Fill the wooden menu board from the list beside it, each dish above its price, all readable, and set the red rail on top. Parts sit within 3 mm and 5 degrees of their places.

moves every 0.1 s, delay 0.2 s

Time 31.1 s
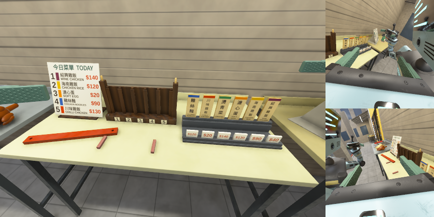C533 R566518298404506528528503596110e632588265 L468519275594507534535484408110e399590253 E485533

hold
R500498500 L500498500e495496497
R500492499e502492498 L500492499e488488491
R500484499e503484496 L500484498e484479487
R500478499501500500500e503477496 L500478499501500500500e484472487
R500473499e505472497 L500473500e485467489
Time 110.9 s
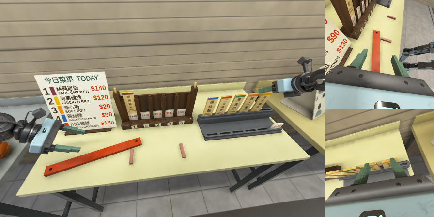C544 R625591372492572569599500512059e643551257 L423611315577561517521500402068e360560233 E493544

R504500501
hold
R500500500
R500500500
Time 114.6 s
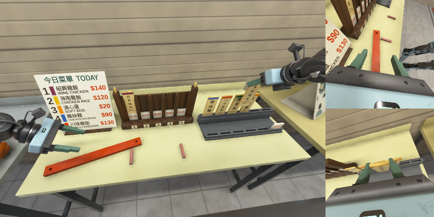C544 R596576364492571569599500512051e642548260 L423611315577561517521500402068e361560233 E493544

R444490495
R444490494e479493532
R444491494e474491534
R445491495e471492534
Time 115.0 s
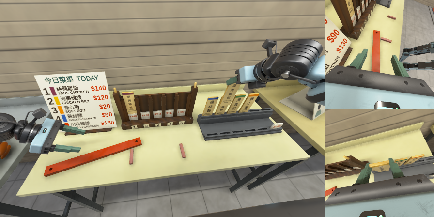C544 R573572361492571570599500512051e635547273 L423611315577561517521500402068e361560233 E493544

R444490495e467492534
R444492494e463492533
R445491495e460491531
R445490495e457490529
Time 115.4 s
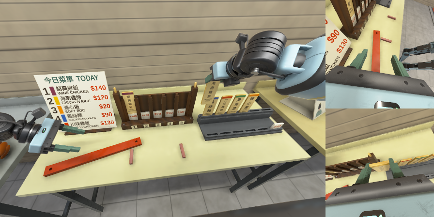C544 R549568358492571570599500512051e623543287 L423611315577561517521500402068e360560233 E493544

R445492494e455490526
R444490494500500501500e452489523
R444490494
R445491494
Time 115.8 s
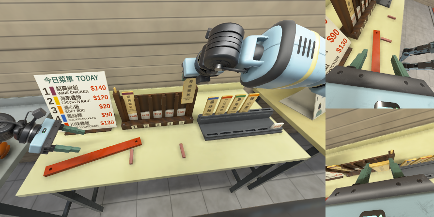C544 R525564356492571570599500512051e604539300 L423611315577561517521500402068e361560233 E493544

R445489495
R445490495
R446492499
R450492505
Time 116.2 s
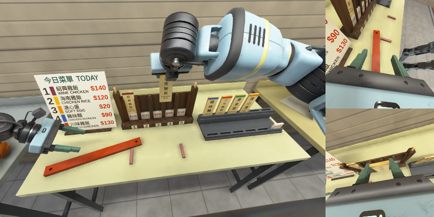C544 R501560353491571569599500512051e582535307 L423611315577561517521500402068e361560233 E493544

R462495518
R476498529
R489505530
R496510523
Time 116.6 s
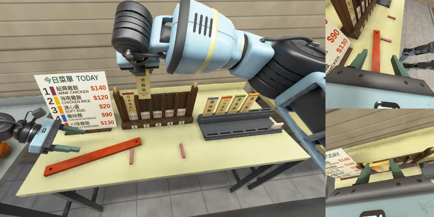C544 R481557356492572569599500512051e561532308 L424611315577561517521500402068e361560233 E493544

R500511514
R500508506
R501505501
hold
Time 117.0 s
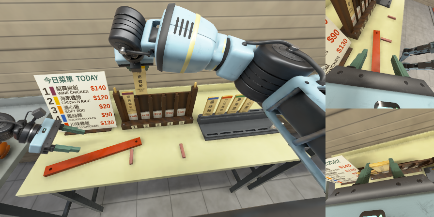C544 R477560365491571569599500512051e556535308 L423611315577561517521500402068e360560233 E493544

hold
hold
hold
R500503501e499498500
R501506502
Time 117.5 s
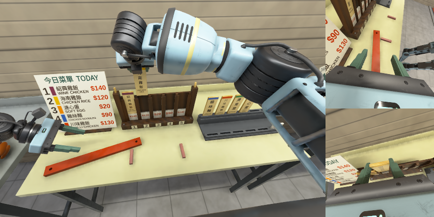C544 R477562366491571570599500512051e557536308 L423611315577561517521500402068e361560233 E493544

R501507502
R501507501
R500507501
R500508501
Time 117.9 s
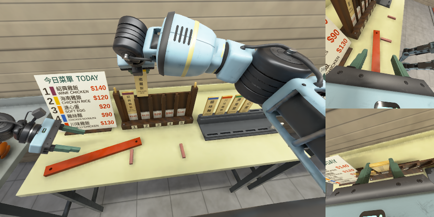C544 R477564366491571570599500512051e557536308 L423611315577561517521500402068e360560233 E493544

R499514500
R499520500500501499500
R500528500
R500534500
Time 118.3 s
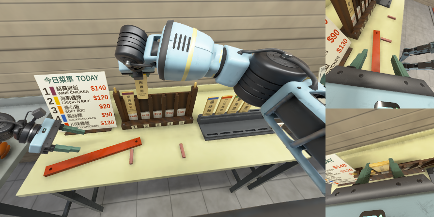C544 R477569366491571569599500512051e557538309 L423611315577561517521500402068e360560233 E493544

R500537500
R500534500
R500526499
R500519500
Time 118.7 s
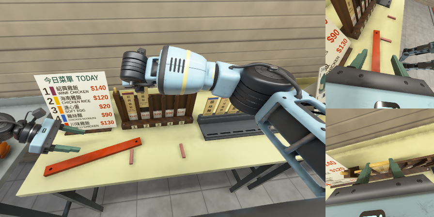C544 R477583367492571570599500511051e557545309 L423611315577561517521500402068e360560233 E493544

R500513500
R500509500500500499510
R500504500500500499506
R500501500500500500500
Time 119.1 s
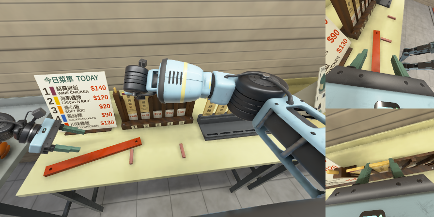C544 R477591367492571570599500511051e557550309 L423611315577561517521500402068e361560233 E493544

hold
hold
hold
hold
R501496495
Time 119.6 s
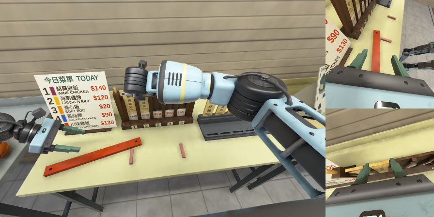C544 R477591367493571570599499511057e557551309 L423611315577561517521500402068e360560233 E493544

R502492488
R503484477
R508479469e513485501
R524482474e527486501
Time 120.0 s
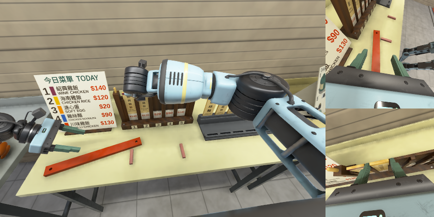C544 R477590364492571570599499511057e558550309 L423611315577561517521500402068e361560233 E493544

R541490485
R552498497499500500500
R555502504
R555504506
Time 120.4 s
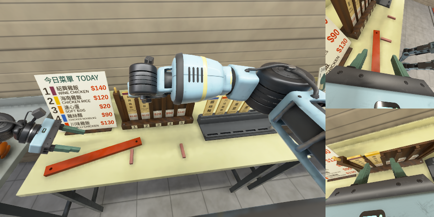C544 R487583354492571570599499512057e569545310 L424611315577561517521500402068e361560233 E494544

R555504507e552501486
R555504507e550500483
R555503507e550501479
R555504507e546503477
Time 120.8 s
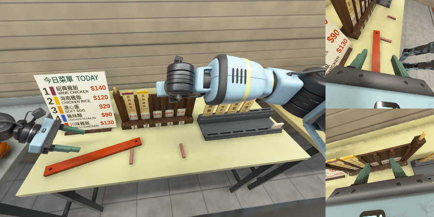C544 R510584356492571570599500512057e592546306 L423611315577561517521500402068e361560233 E493544

R555503507e544502474
R555505507e542503472
R555503507e540502469
R555504507e536502468
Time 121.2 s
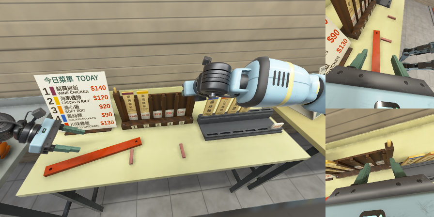C544 R534585360492572569599499512057e612547296 L423611315577561517521500402068e360560233 E493544

R554503507500500500503e532501468
R554504507
R555504507
R555503507
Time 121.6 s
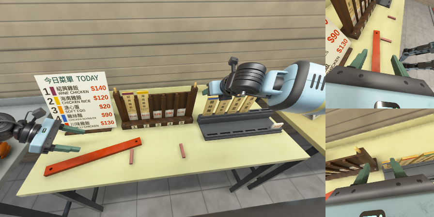C544 R557587363492572569599500512060e627548283 L423611315577561517521500402068e360560233 E493544

R555503507
R555503507
R554504507
R553503507
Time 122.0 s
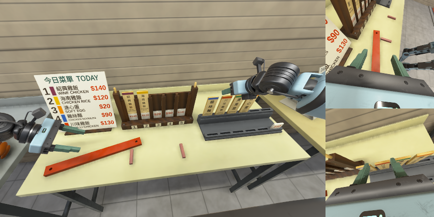C544 R581588366492572569599500512060e637549270 L423611315577561517521500402068e360560233 E493544

R551502507
R542503505e506497487
R532503504
R520500503500500500500
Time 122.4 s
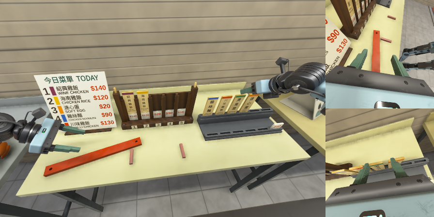C544 R604590369492572569599500512060e642550261 L423611315577561517521500402068e360560233 E493544

R511501501
hold
hold
hold
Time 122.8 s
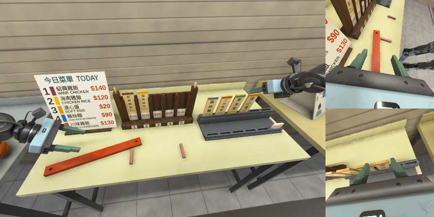C544 R614591370492572569599500512060e643549258 L423611315577561517521500402068e360560233 E493544

hold
R500500500
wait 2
R500503502
R500507504
R500513506
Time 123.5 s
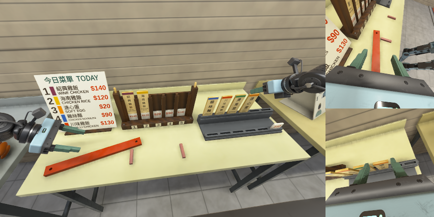C544 R614591371492572569599500512060e643549258 L423611315577561517521500402068e360560233 E493544

R500517507
R499517506
R499515505
R500509503
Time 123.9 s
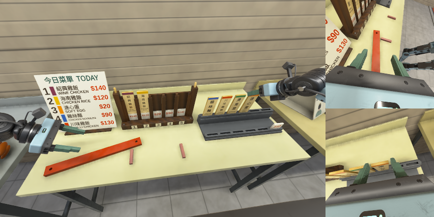C544 R614597373492572569599500512060e642550261 L423611315577561517521500402068e360560233 E493544

R500506502
hold
hold
R500499500500500500480
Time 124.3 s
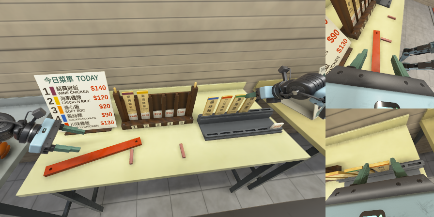C544 R613600374492572569599500512060e641551262 L423611315577561517521500402068e360560233 E493544

hold
hold
hold
R500500500
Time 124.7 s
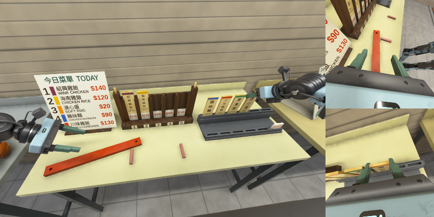C544 R613600374492572569599500512051e641551262 L423611315577561517521500402068e361560233 E493544

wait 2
R500494500
R500486499
R499474496
R497465491
R489462482
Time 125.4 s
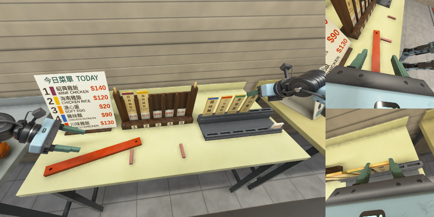C544 R613596374492572569599500512051e641551262 L423611315577561517521500402068e360560233 E493544

R479467474
R465475478
R453483488e496494510
R447488495e492493519
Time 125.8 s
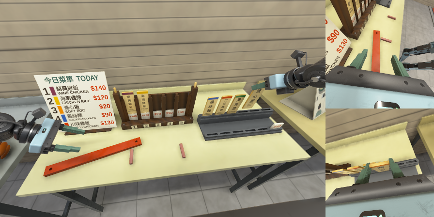C544 R607582366492572569599500512051e643548257 L423611315577561517521500402068e360560233 E493544

R447489496500499501500
R448490495
R448489495
R447489495
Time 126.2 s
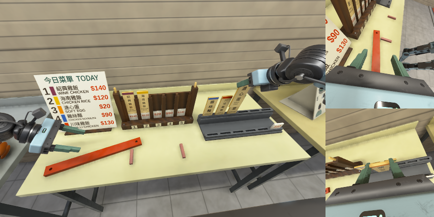C544 R585576362491572569599500512051e640546263 L423611315577561517521500402068e361560233 E494544

R447489495e478490531
R447488495
R447488495
R447490495
